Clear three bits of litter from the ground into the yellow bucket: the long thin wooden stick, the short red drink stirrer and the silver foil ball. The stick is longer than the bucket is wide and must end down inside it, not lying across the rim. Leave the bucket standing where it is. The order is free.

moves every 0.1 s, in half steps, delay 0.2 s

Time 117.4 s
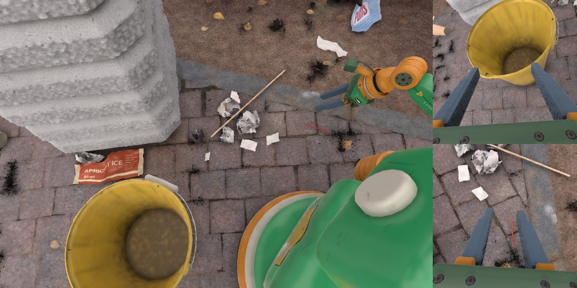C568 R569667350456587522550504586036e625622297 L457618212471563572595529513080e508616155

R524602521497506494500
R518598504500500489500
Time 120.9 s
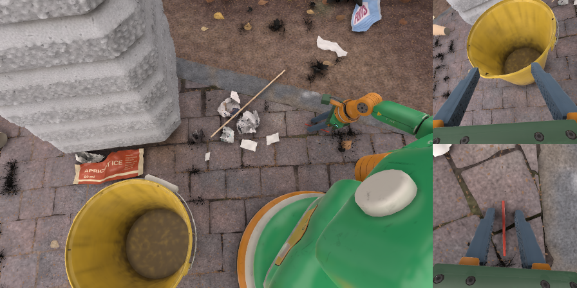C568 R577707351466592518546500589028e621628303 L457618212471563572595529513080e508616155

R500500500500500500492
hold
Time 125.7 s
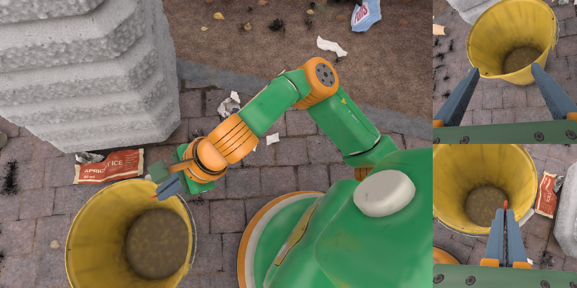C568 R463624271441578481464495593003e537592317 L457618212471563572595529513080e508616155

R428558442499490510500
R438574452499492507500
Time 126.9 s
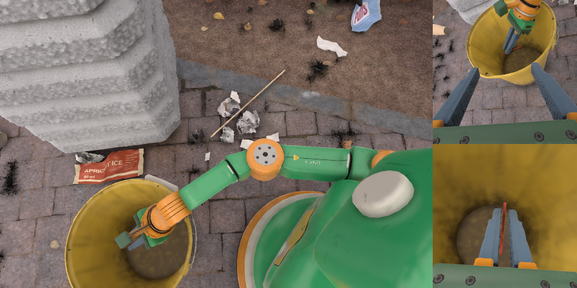C568 R438669250440575473452493587021e519619290 L457618212471563572595529513080e508616155

R500500500
hold
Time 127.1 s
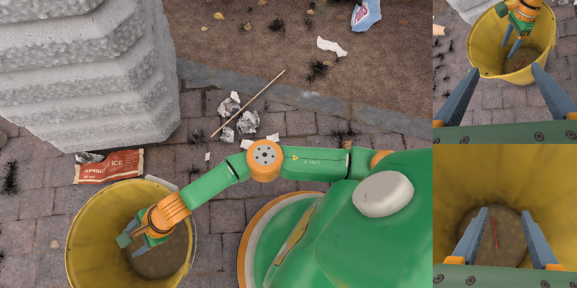C568 R438669250440575473452493588059e519620290 L457618212471563572595529513080e508616155

hold
hold
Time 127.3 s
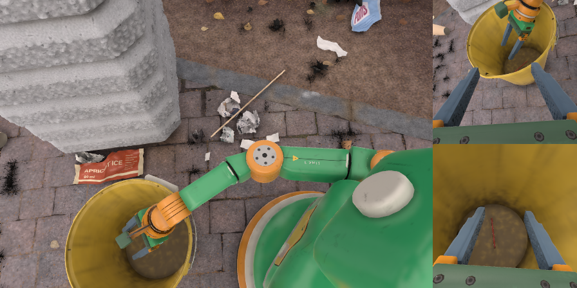C568 R438669250440575473453493588060e519620289 L457618212471563572595529513080e508616155

R511478506504500499500
R523454511507500493500
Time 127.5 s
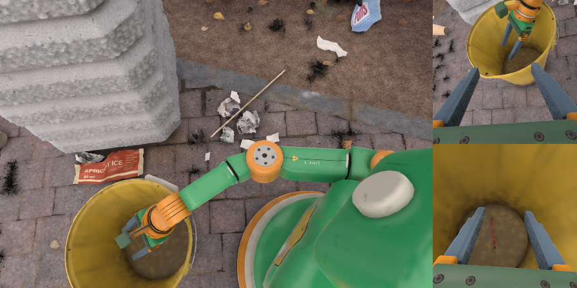C568 R438669250440575473453493588060e519620289 L457618212471563572595529513080e508616155

R534430523508502492500
R540416531508504489500
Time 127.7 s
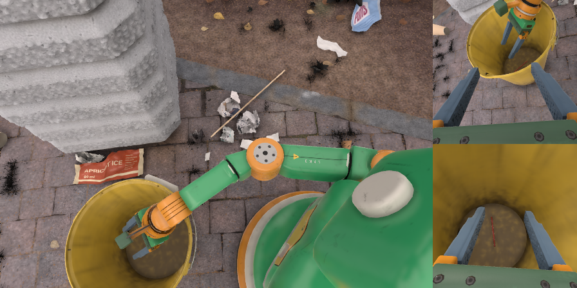C568 R439666250441577475453492588060e519619290 L457618212471563572595529513080e508616155

R540408545507506490500
R538410555504510493500
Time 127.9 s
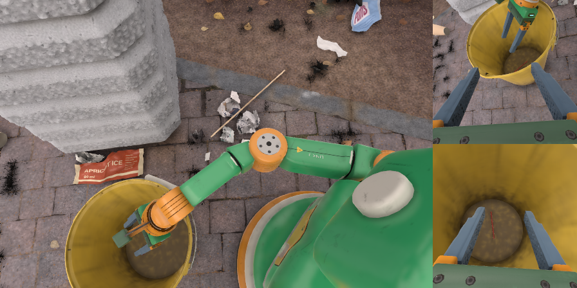C568 R442658253443579478453491588060e519614293 L457618212471563572595529513080e508616155

R534416568500514497500
R527424581496518501500
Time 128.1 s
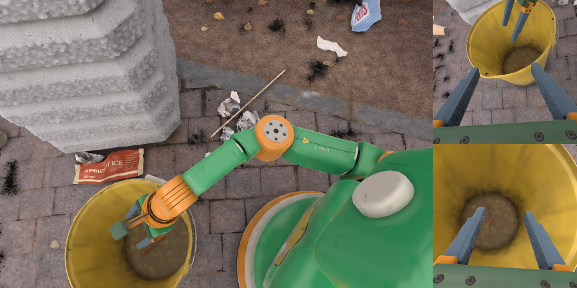C568 R446649258445581481455491589060e520608297 L457618212471563572595529513080e508616155

R521438595492524506500
R516456603490528507500
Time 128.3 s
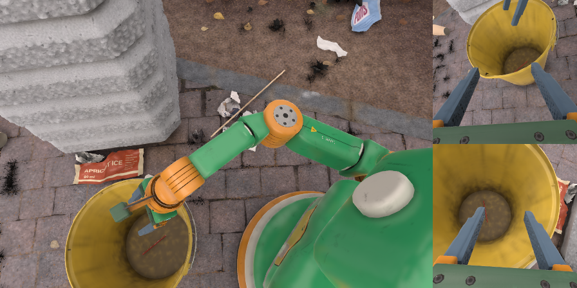C568 R449640266444582484461491591060e523603302 L457618212471563572595529513080e508616155

R511480610490532510500
R510502615490532510504
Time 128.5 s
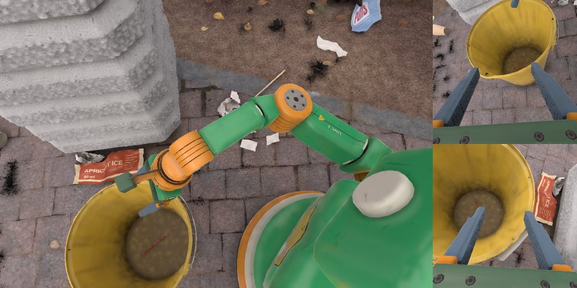C568 R451634276441580486469494595060e527600309 L457618212471563572595529513080e508616155

R511528613490532507500
R514550605493532501506
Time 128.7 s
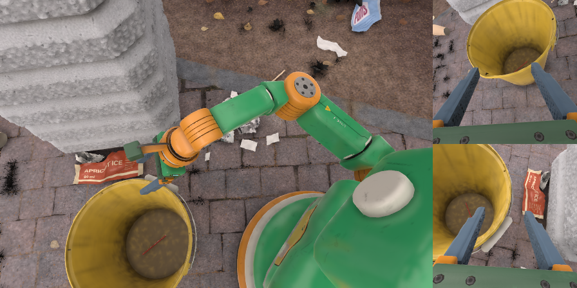C568 R452633288437577490480496598060e532601316 L457618212471563572595529513080e508616155

R518568595496528499500
R521578586497524494503
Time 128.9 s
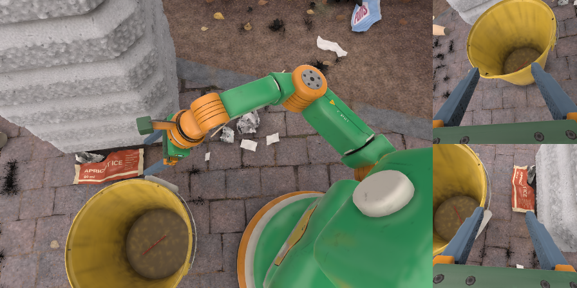C568 R454638302434575496494500600067e539605324 L457618212471563572595529513080e508616155

R524586578499520493500
R525588571499518490503
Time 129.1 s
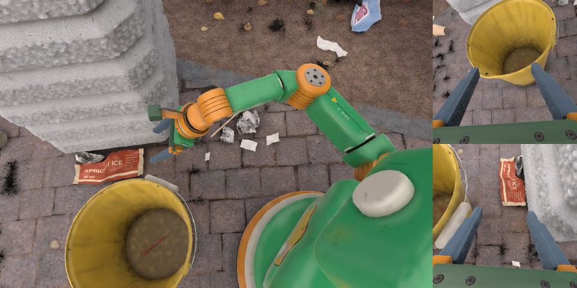C568 R455644309435576499501502600070e540607326 L457618212471563572595529513080e508616155

R528590565500512489500
R531590565501508490500
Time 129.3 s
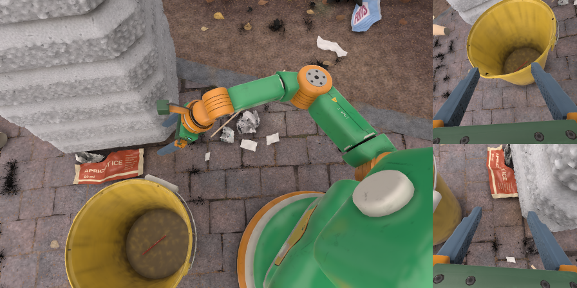C568 R458656318438578503509503600073e545614329 L457618212471563572595529513080e508616155

R533590564500504492500
R533588564500502492500
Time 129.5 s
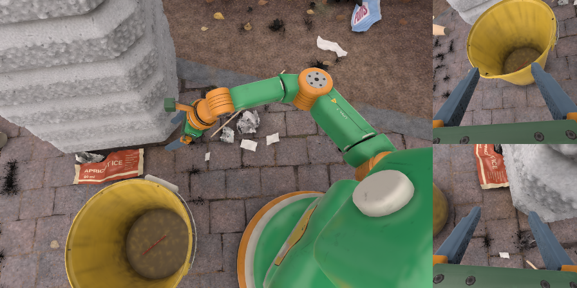C568 R461663323440580505511502599073e546616330 L457618212471563572595529513080e508616155

R531580559501498493500
R530570555503494494500
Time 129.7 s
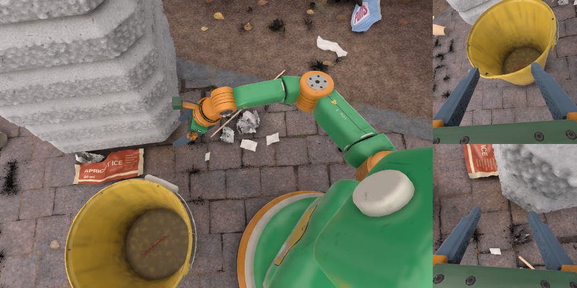C568 R464673330443582505512502599073e549620331 L457618212471563572595529513080e508616155

R524554544503494497500
R518536530501496499500
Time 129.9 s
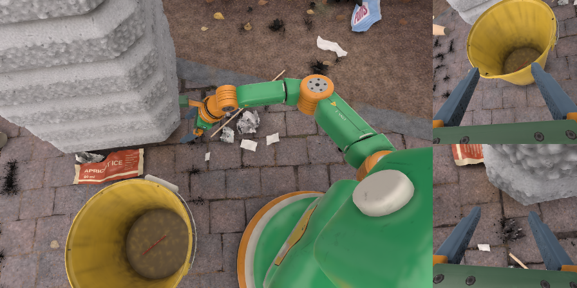C568 R467681336445583505511502599073e550624331 L457618212471563572595529513080e508616155

R510518516
hold
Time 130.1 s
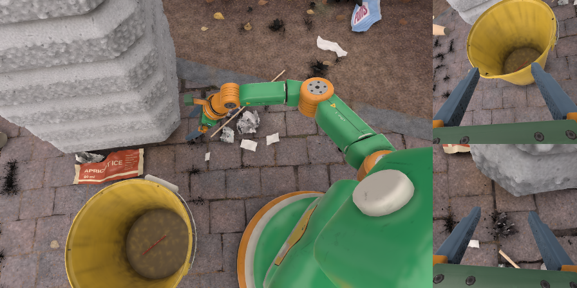C568 R470687340445584504508501600073e552627331 L457618212471563572595529513080e508616155

R500500500500500500500
R500498500
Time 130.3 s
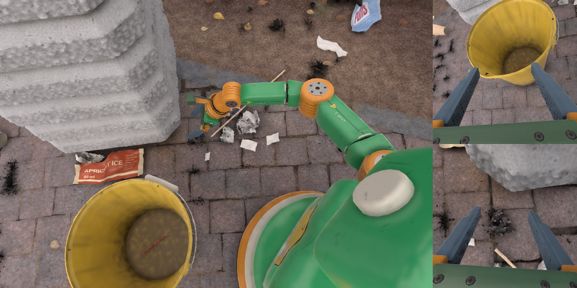C568 R470688342445584504508501600073e552628331 L457618212471563572595529513080e508616155

hold
R500500500500498500497
R501502499503494500500
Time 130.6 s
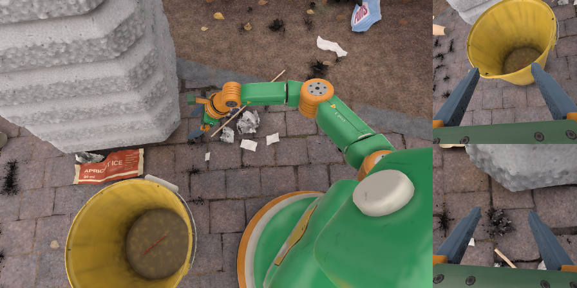C568 R470688342446584504508501600073e552628331 L457618212471563572595529513080e508616155

R501502499504488499497
R503504497506478497500
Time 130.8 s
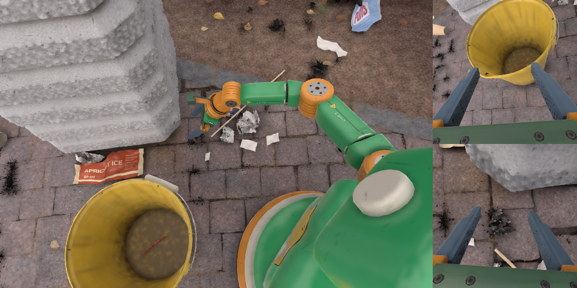C568 R470688342446584503507501600070e552628331 L457618212471563572595529513080e508616155

R503506497507472499497
R504508496508468497500
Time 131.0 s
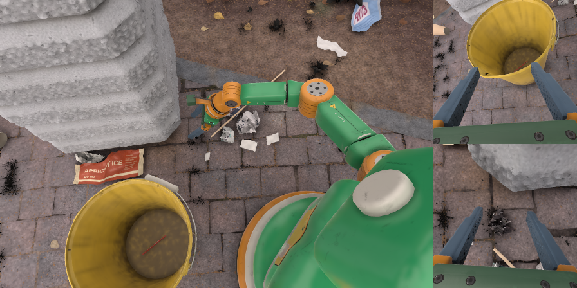C568 R471689342446584503503499600067e552628331 L457618212471563572595529513080e508616155

R504508496510466496497
R504508496510466496500
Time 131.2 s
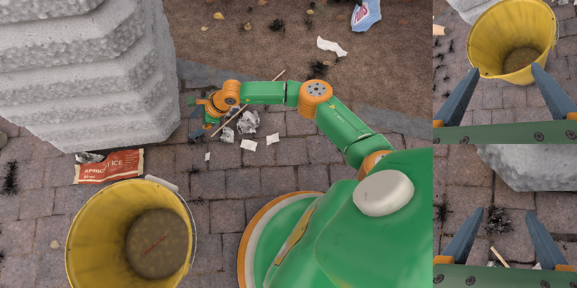C568 R471689341447585498490496599064e551628330 L457618212471563572595529513080e508616155

R504510496510466496497
R503510497510466499500
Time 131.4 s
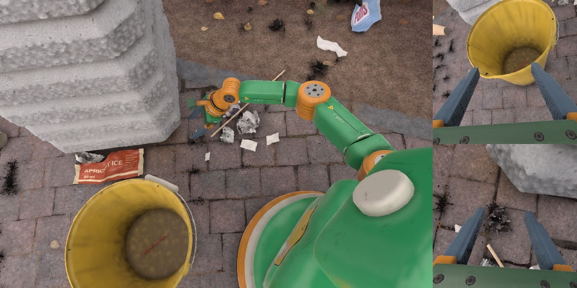C568 R471690341448585496481493598061e550628330 L457618212471563572595529513080e508616155

R503510497510466499500
R506512497508470497500
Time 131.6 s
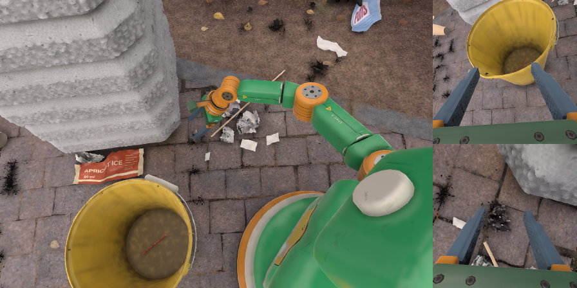C568 R472691341450587492468490594058e549629329 L457618212471563572595529513080e508616155

R504516499508476497500
R504532499504486499500
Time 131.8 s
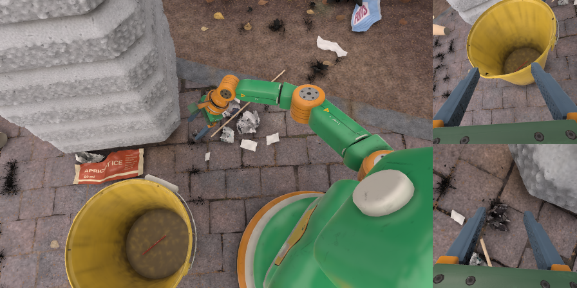C568 R472692340452587489457487589058e547629328 L457618212471563572595529513080e508616155

R503548500
R501550501
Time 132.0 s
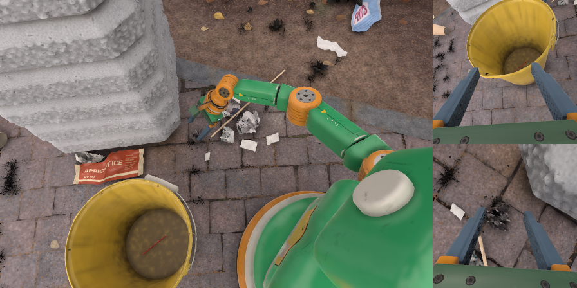C568 R473694340454588487449485585058e545630327 L457618212471563572595529513080e508616155

R500542500
R500524500
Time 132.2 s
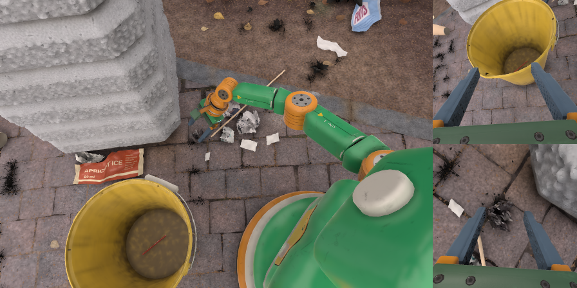C568 R473699340455588486447485583058e543632324 L457618212471563572595529513080e508616155

hold
hold
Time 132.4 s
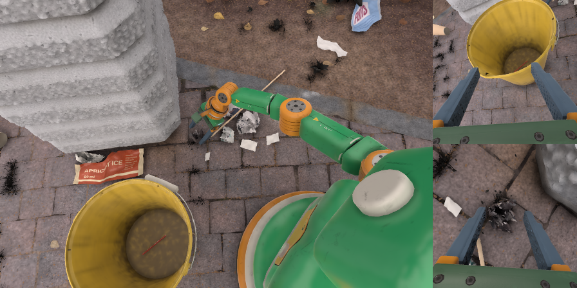C568 R473704340455588486447486583058e540634321 L457618212471563572595529513080e508616155

R500500500500500500497
R500500500500500500496
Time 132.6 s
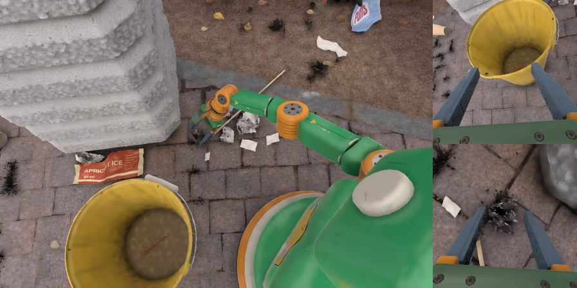C568 R473705340455588487447485583058e539634320 L457618212471563572595529513080e508616155

hold
R501498499500500500497
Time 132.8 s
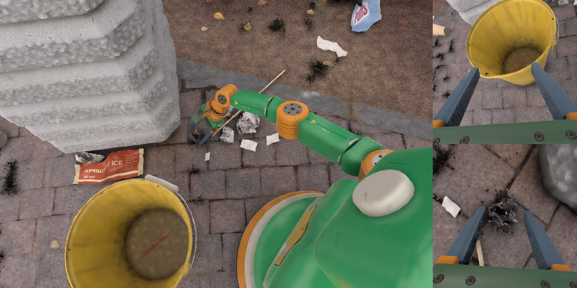C568 R473705340455588487447485583057e539634320 L457618212471563572595529513080e508616155

hold
R501500501500500500497
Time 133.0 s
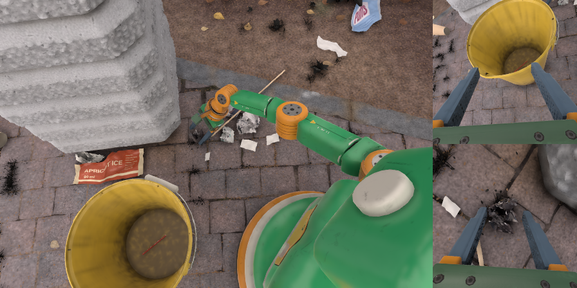C568 R473705340455588487447485583054e539634320 L457618212471563572595529513080e508616155

hold
R500500500501500501497
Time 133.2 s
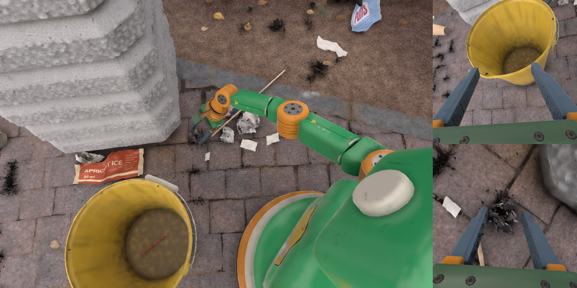C568 R473705340455588487447485583048e539634320 L457618212471563572595529513080e508616155

hold
R500500500500500500500
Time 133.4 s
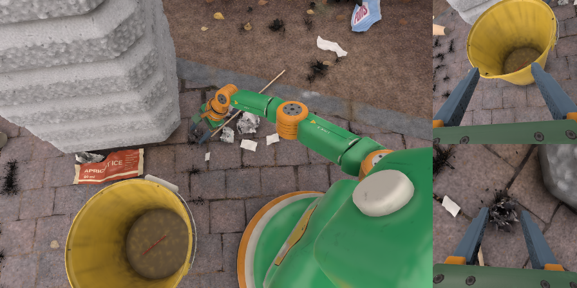C568 R473705340455588487447486583048e539634320 L457618212471563572595529513080e508616155

hold
hold
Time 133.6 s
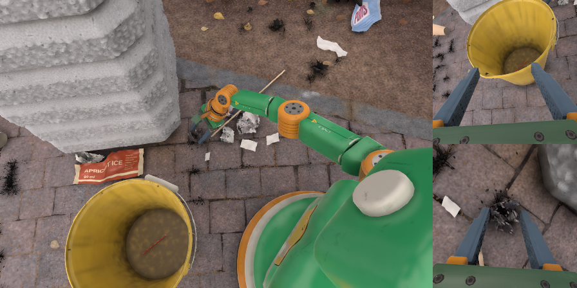C568 R473705340455588487447485583046e540634321 L457618212471563572595529513080e508616155

R500500500500500500497
R500500500500500500496
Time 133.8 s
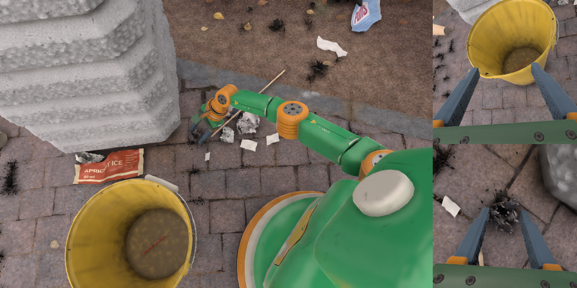C568 R473705340455588487447485583046e539634320 L457618212471563572595529513080e508616155

R501498499500500500509
hold
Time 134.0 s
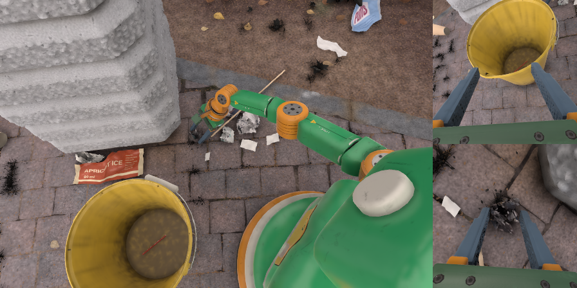C568 R473705340455588487447485583045e539634320 L457618212471563572595529513080e508616155

R500500500500500500497
R500500500500500500509
